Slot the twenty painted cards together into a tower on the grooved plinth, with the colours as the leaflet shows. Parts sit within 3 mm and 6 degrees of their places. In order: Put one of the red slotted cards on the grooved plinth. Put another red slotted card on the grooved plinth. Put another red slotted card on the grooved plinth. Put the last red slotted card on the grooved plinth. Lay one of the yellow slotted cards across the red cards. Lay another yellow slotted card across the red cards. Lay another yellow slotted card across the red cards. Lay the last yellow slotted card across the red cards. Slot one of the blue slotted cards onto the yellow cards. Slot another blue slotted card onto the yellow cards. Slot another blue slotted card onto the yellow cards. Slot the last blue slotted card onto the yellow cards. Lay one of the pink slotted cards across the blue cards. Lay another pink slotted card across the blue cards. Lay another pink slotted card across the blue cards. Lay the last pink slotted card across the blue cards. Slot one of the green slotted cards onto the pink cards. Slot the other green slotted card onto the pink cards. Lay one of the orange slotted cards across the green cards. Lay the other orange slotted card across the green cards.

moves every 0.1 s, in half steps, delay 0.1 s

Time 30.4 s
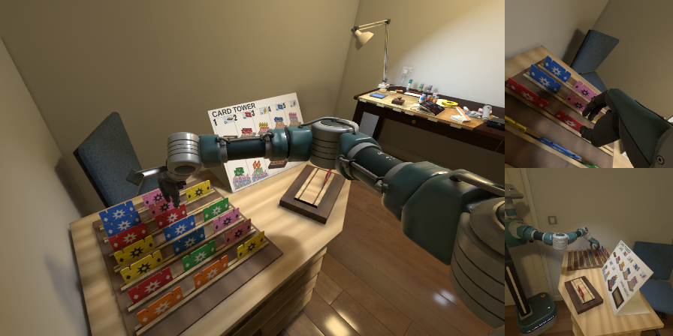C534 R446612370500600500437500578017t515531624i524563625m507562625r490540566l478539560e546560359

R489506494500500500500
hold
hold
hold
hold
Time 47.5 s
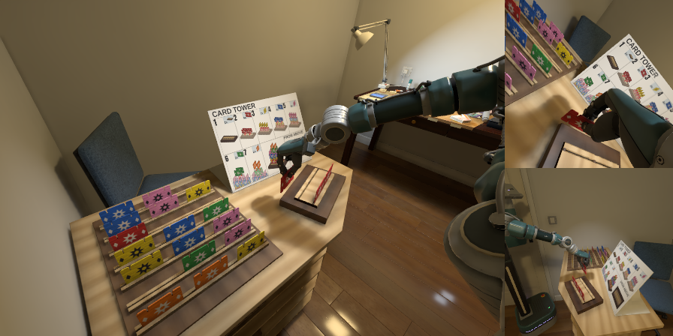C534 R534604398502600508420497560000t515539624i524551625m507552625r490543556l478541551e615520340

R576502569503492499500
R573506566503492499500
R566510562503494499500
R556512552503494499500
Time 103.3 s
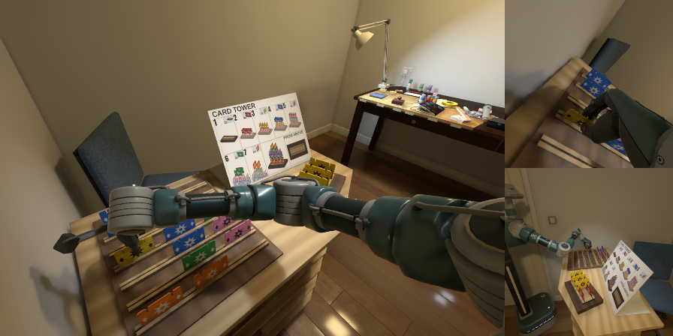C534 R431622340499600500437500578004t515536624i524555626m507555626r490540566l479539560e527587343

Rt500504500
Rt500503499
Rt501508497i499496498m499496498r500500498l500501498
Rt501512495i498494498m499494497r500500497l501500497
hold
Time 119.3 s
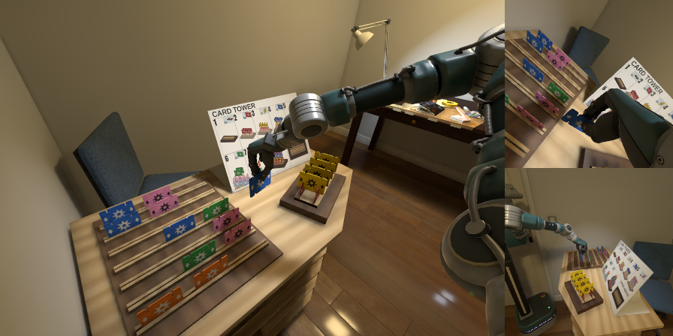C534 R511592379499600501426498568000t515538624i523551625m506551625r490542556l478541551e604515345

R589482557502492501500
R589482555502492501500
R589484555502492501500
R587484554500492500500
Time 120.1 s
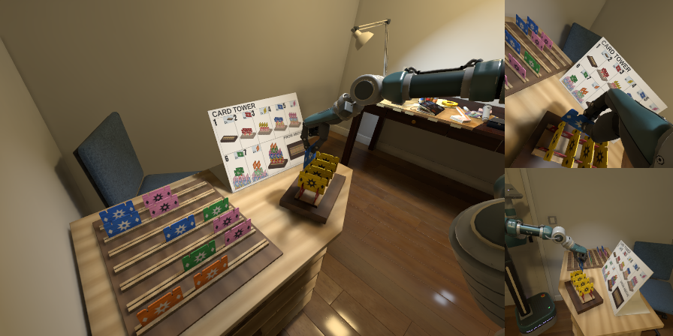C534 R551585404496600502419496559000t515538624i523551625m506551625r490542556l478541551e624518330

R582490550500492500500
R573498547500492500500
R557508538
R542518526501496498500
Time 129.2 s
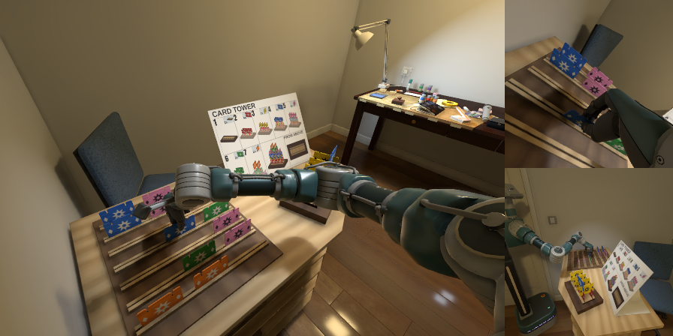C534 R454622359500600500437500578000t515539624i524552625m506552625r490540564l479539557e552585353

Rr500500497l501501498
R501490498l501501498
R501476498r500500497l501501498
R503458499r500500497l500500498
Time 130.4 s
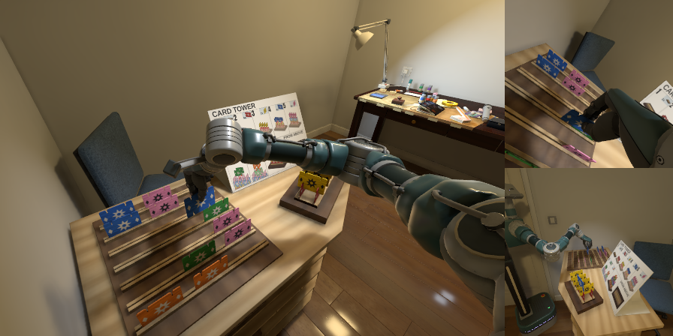C534 R474600366499600501433499574000t515539624i523551625m506552625r490542557l478541552e573568359

R601482531500490500500
R601480531499490502500
R599480531499490502500
R599480533500492500500
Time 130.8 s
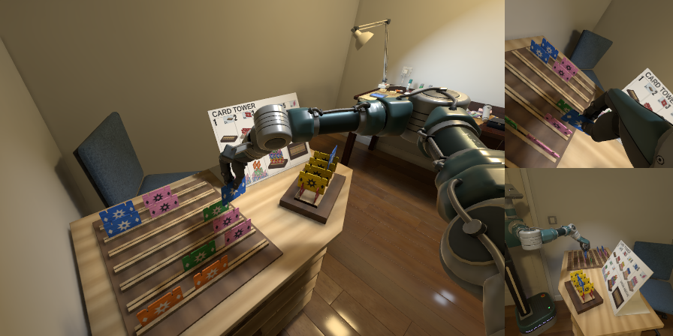C534 R493596373498600501428498569000t515539624i523551625m506552625r490543556l478542551e593542357

R600480535500492500500
R602480536499492502500
R602480536499492502500
R600480535500492500500
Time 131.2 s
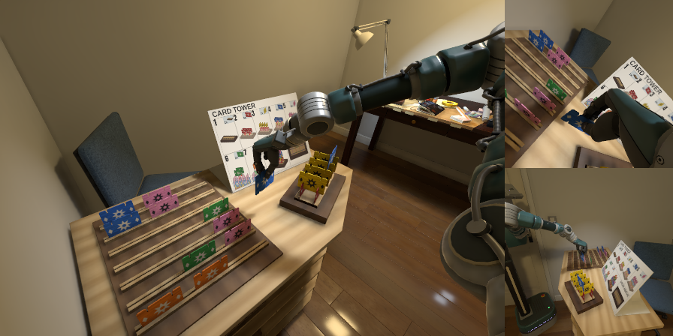C534 R515592381498600501423497564000t515539624i523551625m506552625r490543556l478542551e606512343

R600480535502492501500
R600482535502490501500
R599482533500490500500
R593486531500490500500
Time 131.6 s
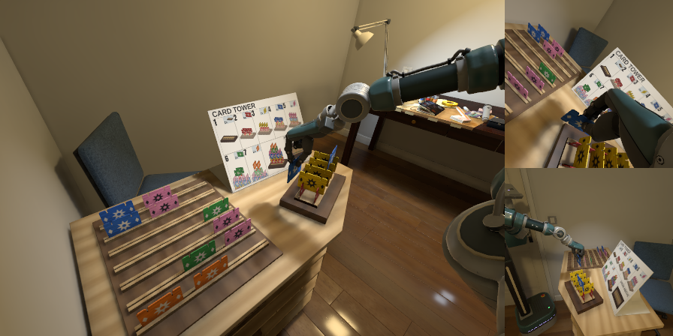C534 R540587390497600502419496559000t515539624i523551625m506552625r490543556l478542551e622510328

R587490529500490500500
R574496524500492500500
R559504519501494498500
R540510513501496498500
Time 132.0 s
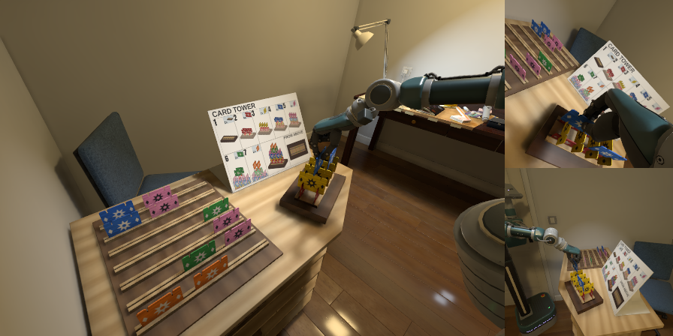C534 R556586395495600502416495554000t515539624i523551625m506552625r490543556l478542551e630519323

R519516506
R506514502
hold
hold
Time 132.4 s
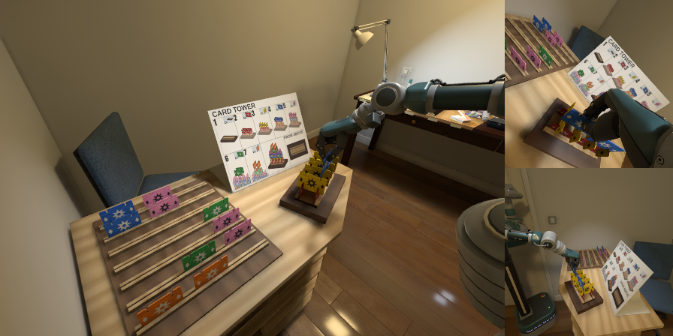C534 R560589397496600502415495553000t515539624i523551625m506552625r490543556l478542551e632523322

hold
R499500497500498500500
hold
hold
hold
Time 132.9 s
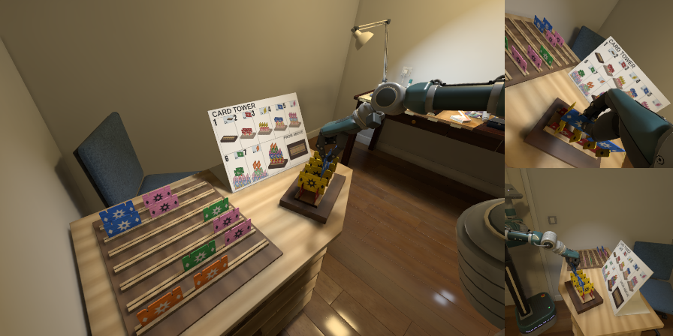C534 R560589397496600502415495553000t515539624i523551625m506552625r490543556l478542551e633523322

hold
hold
R496500499
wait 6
R499500497502502501500
R497502495504504501500
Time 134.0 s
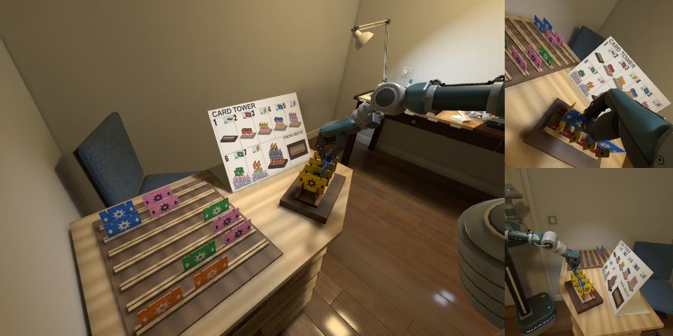C534 R560589397496600502415495553000t515539624i523551625m506552625r490543556l478542551e633523322

R499506496504506501500
R499508497
R499510497
R497512497
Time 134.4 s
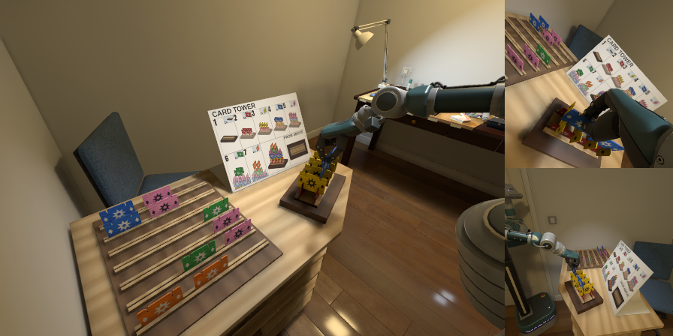C534 R560591397495600504417494555000t515539624i523551625m506552625r490543556l478542551e633522321

R497510497
R499510497
R498510499
R498510499
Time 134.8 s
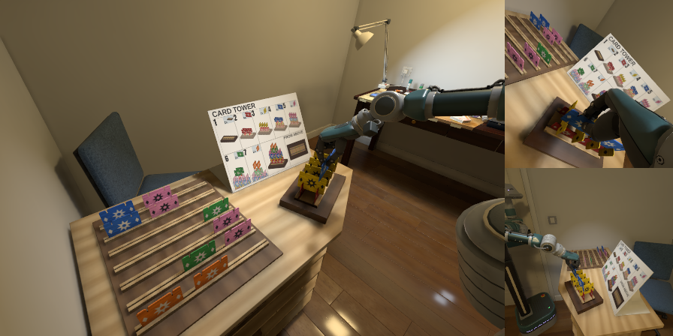C534 R560593397495600504417494555000t515539624i523551625m506552625r490543556l478542551e633523321

R499510497
R499510497
R496510499
R496508499
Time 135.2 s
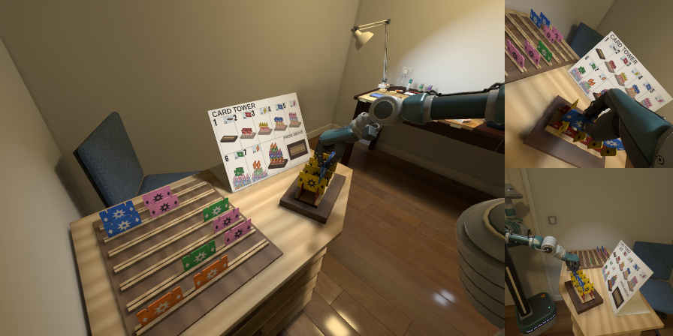C534 R560596397495600504417494555000t515539624i523551625m506552625r490543556l478542551e632523322

R497508497
R497506497
hold
R498502499
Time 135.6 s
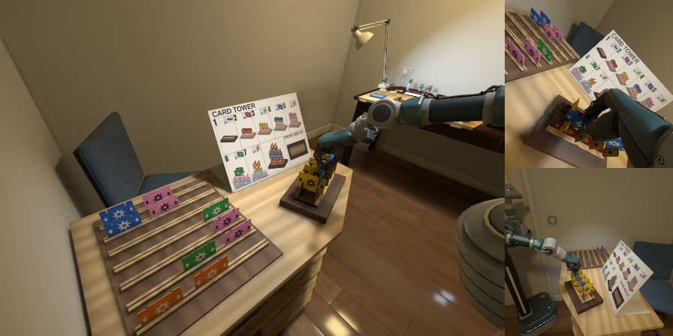C534 R560598397495600504417494555000t515539624i523551625m506552625r490543556l478542551e632524323

hold
hold
Rt501509497i499496498m500496498
R499498497t500503499i500499499m500498499
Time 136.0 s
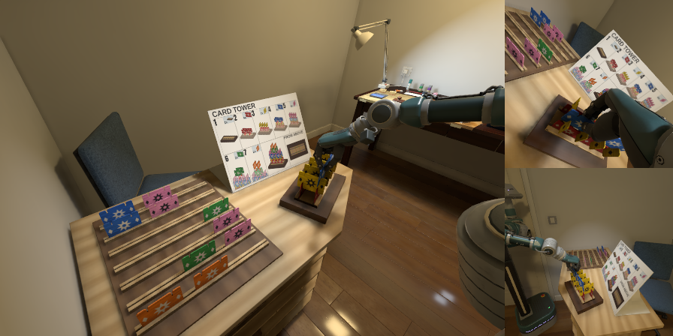C534 R560598397495600504417494555000t515539624i523551625m506552625r490543556l478542551e632524323

Rt500499500i500501500m500501500
R499496497t500498500i500501500m500501500
Rt500498500i500502500m500502500
R497494497t500498500i500502500m500502500
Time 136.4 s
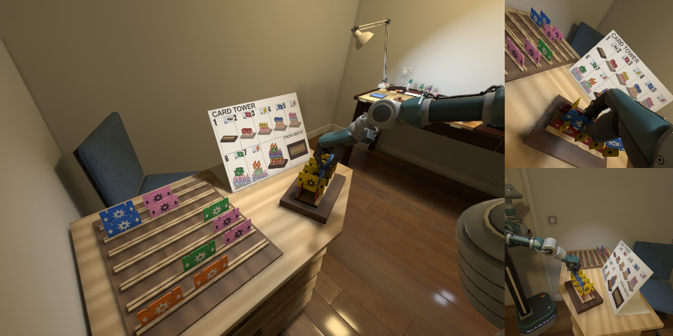C534 R560597397495600504417494555001t515537624i524553625m506553625r490543556l478542551e632524323

R497492497t500495500i500507500m500507500r500499502l500499501
R498482499t500494500i500509500m500508500r500497503l500500503
R498472499t500496500i500507500r500498506l500499504
R494464498r500499504l501498506
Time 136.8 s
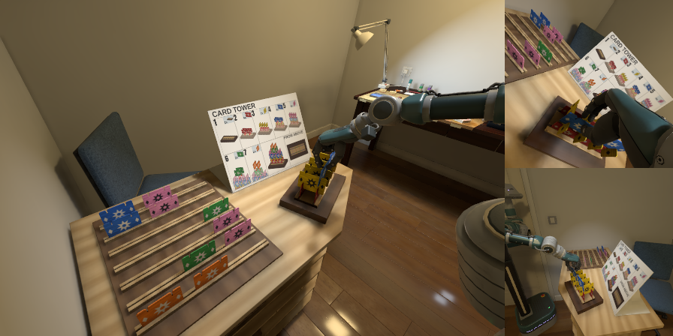C534 R560594397495600504417494555015t514532624i524561625m506561625r490540559l478542553e632523322

R487462496r500500503
R471470492r500500502l500499502
R454482487501502498500r500500502l500500502
R434492482499504497500r500500502
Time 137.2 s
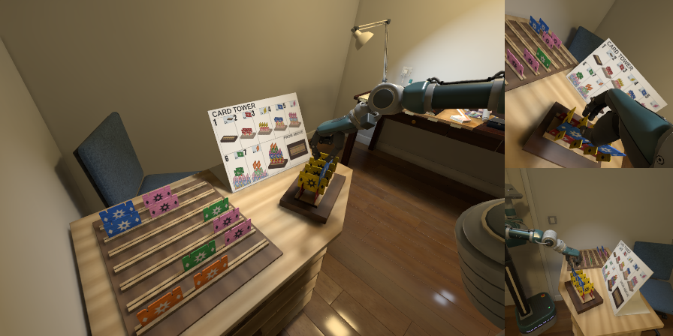C534 R555588396495600504417494555016t515531624i524562625m506562625r490540562l478540557e632521322

R418502479498506499500r500500502
R406510477500506500500r500500502
R401514476500506500500r500500502l501499501
R399518473500506500500
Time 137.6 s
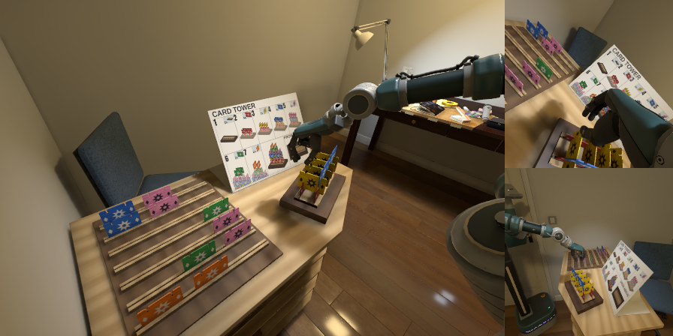C534 R537589392497600504419495559016t515531624i524562625m506562625r490540565l478540559e622512329

R397520472500506500500
R397518472500506500500
R399518473500506500500
R401518476500508500500
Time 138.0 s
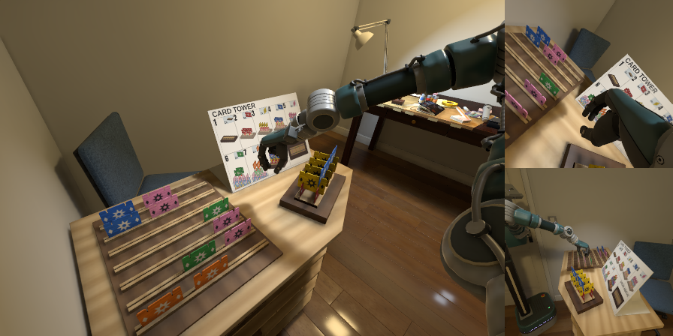C534 R515593386498600503421496562016t515531624i524562625m506562625r490540566l479539560e607509341

R401516476500508500500
R399516475500506500500
R399516475500506500500
R401516476501506503500
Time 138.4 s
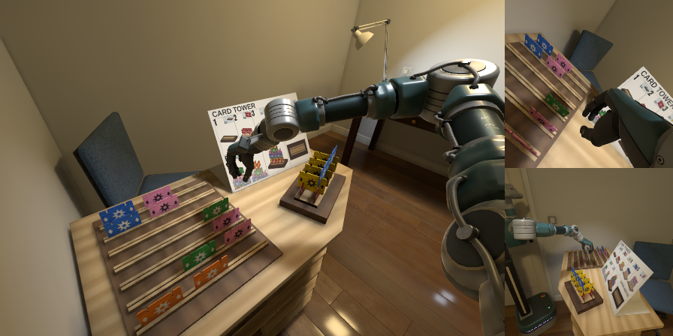C534 R493597381499600502425497566016t515531624i524562625m506562625r490540566l479539560e596530354

R401516476501506503500
R397514472500506500500
R396514470501506498500
R398516471503506499500
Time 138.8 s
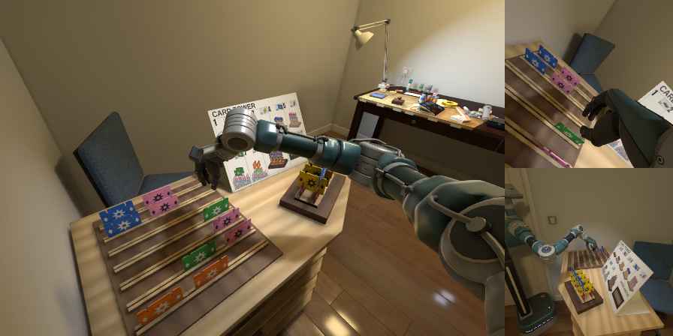C534 R471601376498600501429498570016t515531624i524562625m506562625r490540566l479539560e574573358

R400516471502504501500
R399514473502504501500
R401514474500506500500
R401516474500506500500
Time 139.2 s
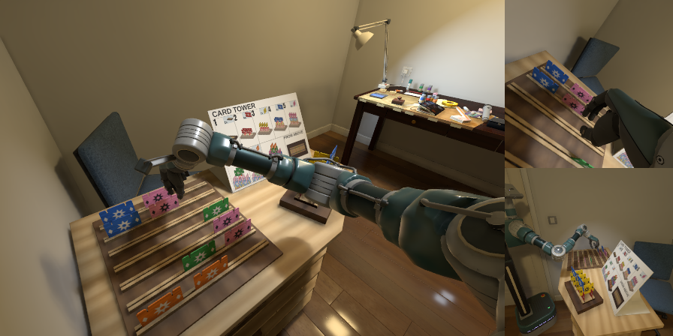C534 R449605371500600501431499573016t515531624i524562625m506562625r490540566l479539560e548584352

R401516474502506501500
R403516474502506501500
R407516476501506503500
R420514480501506503500
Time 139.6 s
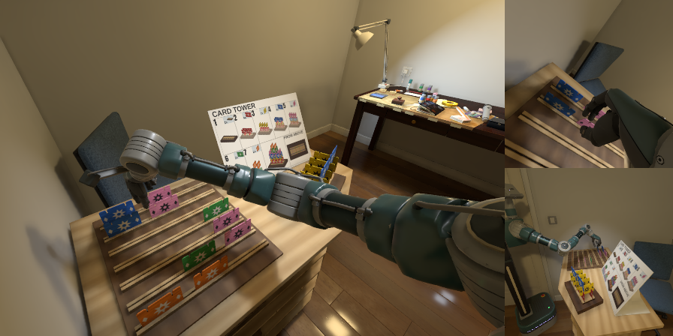C534 R425610365500600500435500576016t515531624i524562625m506562625r490540566l479539560e521584341

R435514485
R453512489499502502500
R471512492499502502500
R489508496
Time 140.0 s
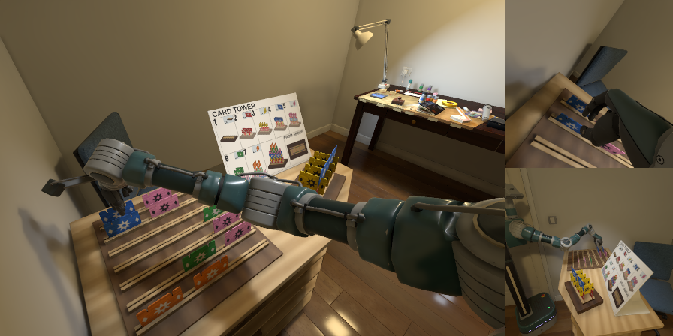C534 R414613362500600499437501578016t515531624i524562625m506562625r490540566l479539560e512582335

R499502497
hold
hold
hold
R502502494
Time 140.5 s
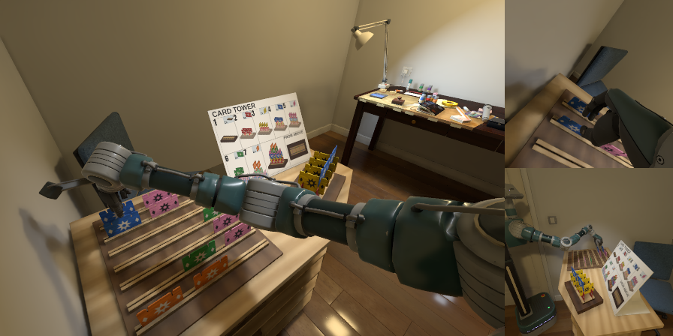C534 R413614362500600500437500578016t515531624i524562625m506562625r490540566l479539560e511582334

R505510491
R506522489t500505500i500495500m500495500
R504536493
R501538496i500495500m500495500
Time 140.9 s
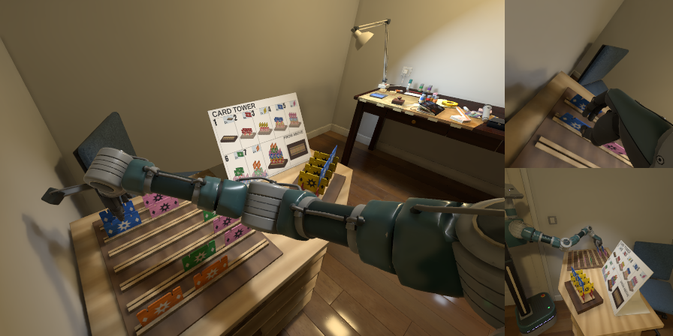C534 R414619361500600500437500578009t515534624i524559625m506559626r490540566l479539560e512584333

R501524498t500504500i500495500m500495500
R503512497t500504500i500495500m500495500
R503506497t500504500i500495500m500494500
R501502498t500504500i500495500
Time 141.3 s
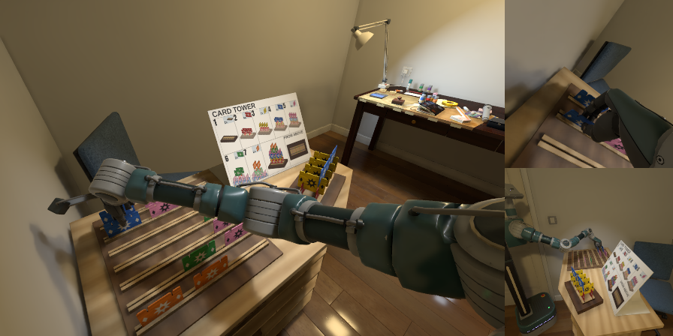C534 R414623361500600500437500578000t515538624i524554626m506553626r490540566l479539560e513586333

Rt501502499i499499499m500498499
Rt501507497i499497498m500497497r500501498l500500498
Rt502512495i498495497m499495496r500500497l500500497
Rt501513496l501500497
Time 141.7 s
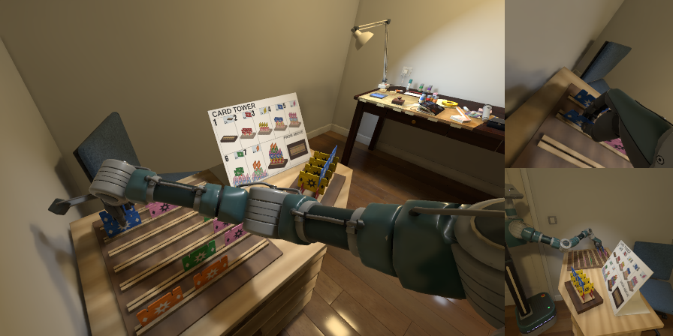C534 R414623361500600500437500578000t515539624i524553625m507552625r490540565l479539559e512586333

Rr500500497l501500497
Rr500500497
R503490499t502511496l500500497
R503476499r500500497
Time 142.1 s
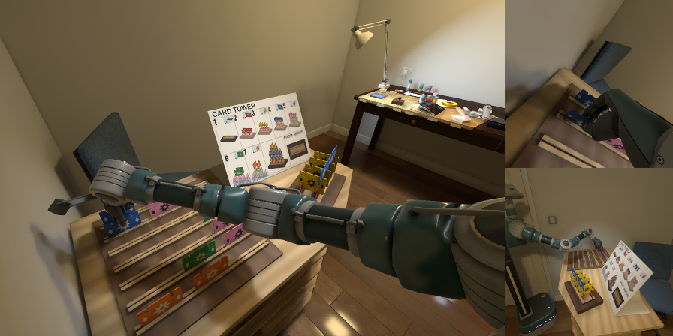C534 R414622361500600500437500578000t515540624i523553625m506553625r490540561l479539555e512586333

R503456499
R503442497r500501497l500501498
R512436502
R527440509503498499500
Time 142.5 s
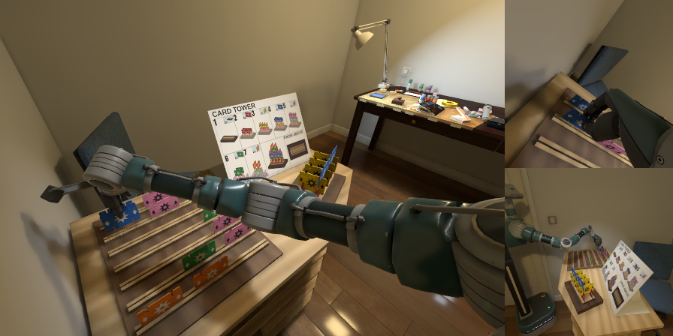C534 R414613361500600500437500578000t515540624i523553625m506553625r491540558l479540553e512583334

R549450518r499501499l500501499
R570458525500496500500
R586468533500494500500
R595476538500494500500r500501499l500501499
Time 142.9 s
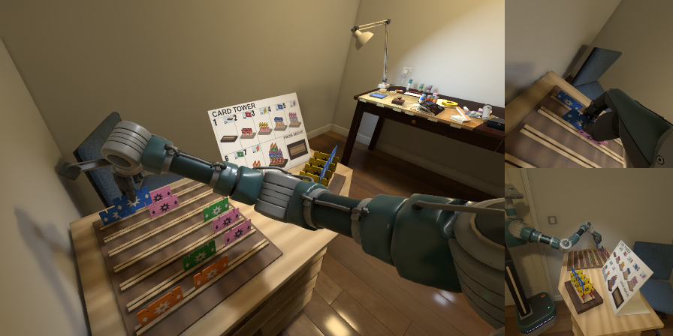C534 R426603366500600501436499576000t515540624i523553625m506553625r490541557l478541552e519582341

R597482538500494500500
R599484539498494499500
R601486540498492499500
R601488540500492500500
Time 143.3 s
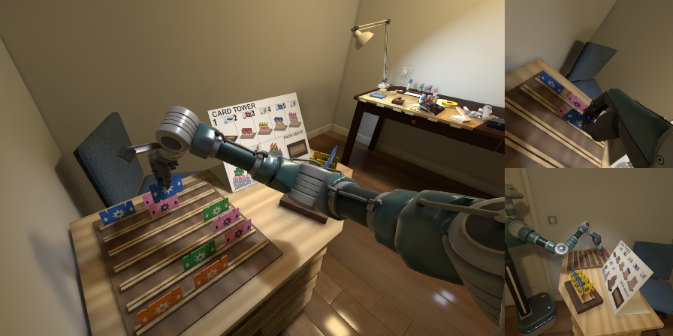C534 R447599376499600501432499573000t515540624i523553625m506553625r490542556l478542551e539584350

R601486540500494500500
R599486539500494500500
R599486539500494500500
R600486542501494498500
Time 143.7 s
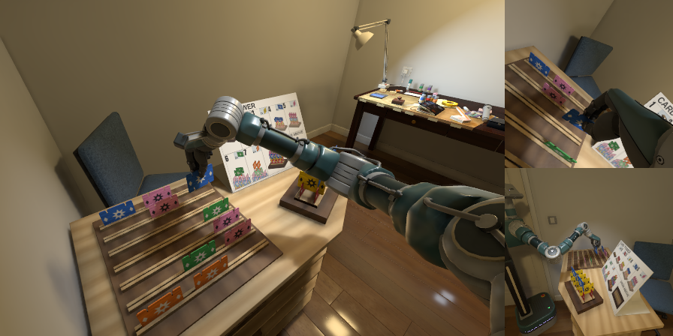C534 R469596385498600502428497570000t515540624i523553625m506553625r490542556l478542551e562580356

R600486542500494500500
R596478540499492502500
R595482538500492500500
R599488537501494498500
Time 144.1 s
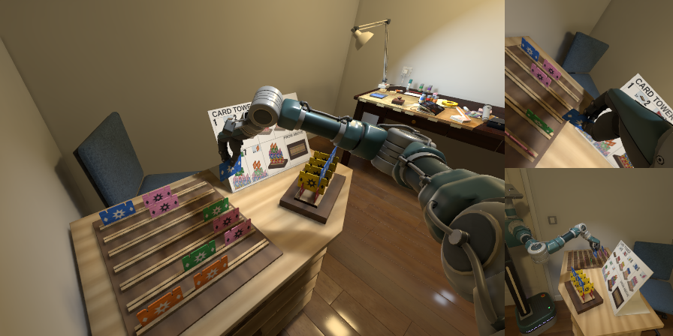C534 R492592395497600502425496566000t515540624i523553625m506553625r490542556l478542551e590563357

R610490545501494498500
R615486548501494498500
R606486544501494498500
R601486540501494498500
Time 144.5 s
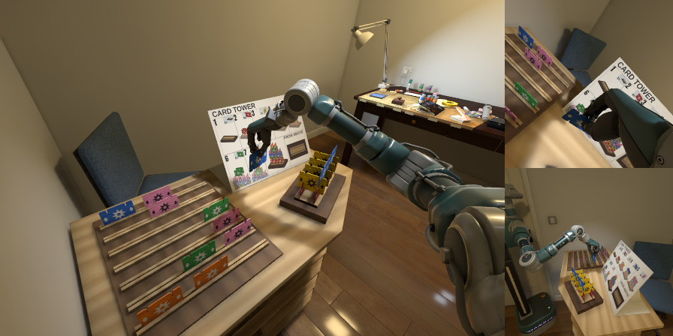C534 R515590405497600502421496562000t515540624i523553625m506553625r490542556l478542551e598578349

R600488542500494500500
R602488542500494500500
R602488542501494498500
R600486542501496498500
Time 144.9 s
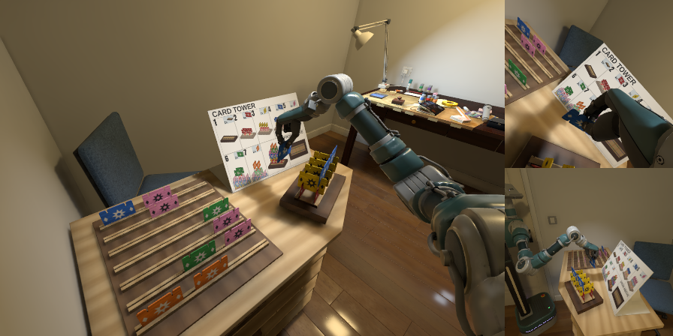C534 R534587413496600503419495558000t515540624i523553625m506553625r490542556l478542551e600583346

R597488538501496498500
R591494536501494498500
R578500530501494498500
R561506525
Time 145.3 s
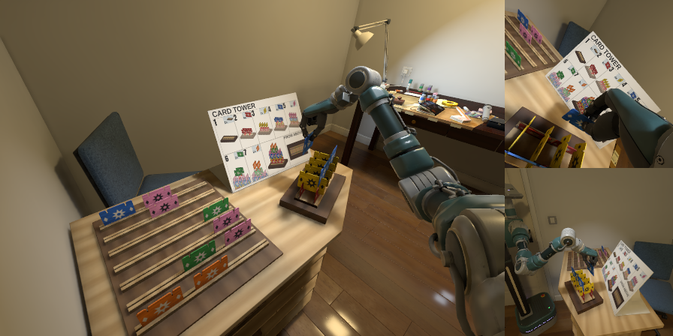C534 R554586422496600503416495554000t515540624i523553625m506553625r490542556l478542551e602582345

R541512516500498500500
R521518507
R508516501
R503506499501500498500
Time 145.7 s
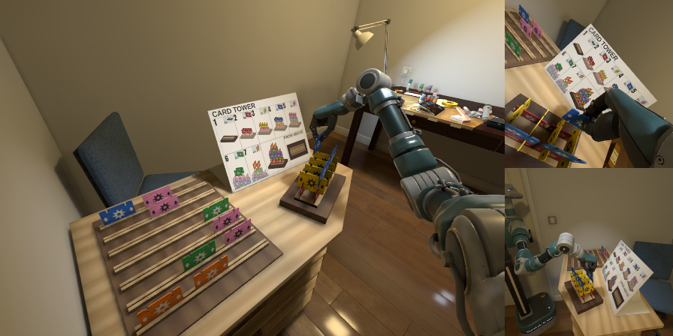C534 R562589425495600503415494553000t515540624i523553625m506553625r490542556l478542551e602582345

hold
R499498496
hold
hold
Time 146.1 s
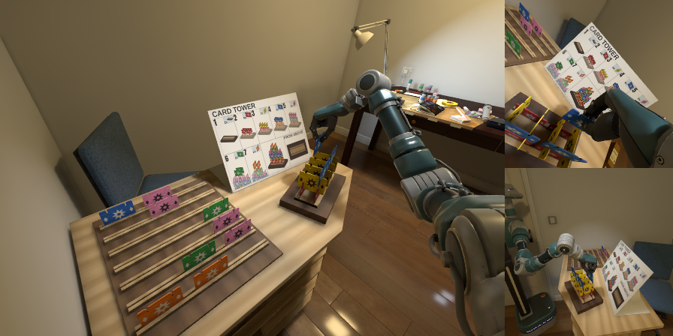C534 R562589425496600503415495553000t515540624i523553625m506553625r490542556l478542551e602582344

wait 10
R501500496
R502504494498498499500
R501506492
R501506492498498499500
R501508492
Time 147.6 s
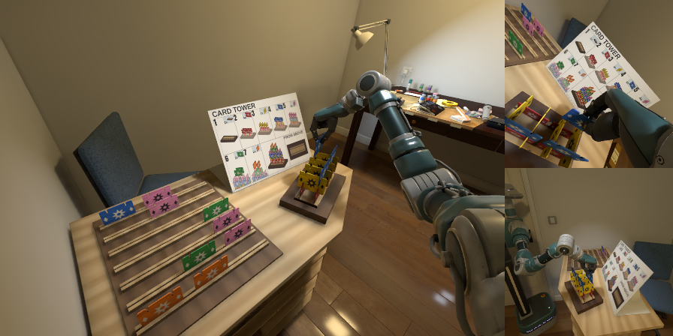C534 R563590424496600502415496552000t515540624i523553625m506553625r490542556l478542551e603583344

R500510494
R499510497
R501510498
R501510498
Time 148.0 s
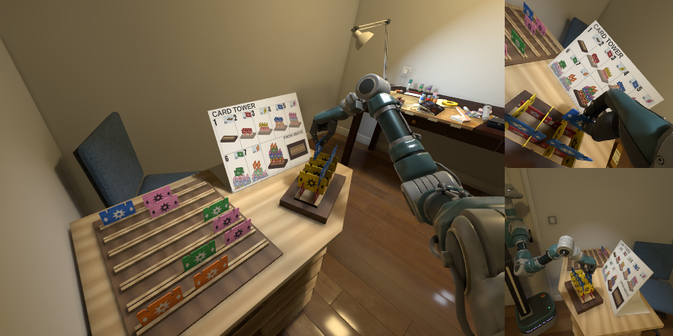C534 R563593424496600501415496552000t515540624i523553625m506553625r490542556l478542551e603584343

R499510497
R499510497
R501510496
R501508496
